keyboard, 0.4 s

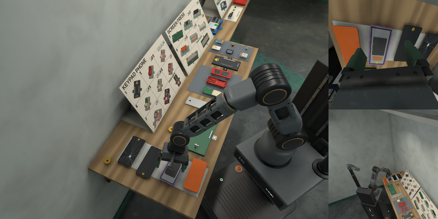R 4 935 433, -20 96 -19, -98 -18 12, 94. Base. Camera 1035, -2 79 61, 100 2 0

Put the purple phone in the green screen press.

> a2 f21 s11 k6 e13 l5
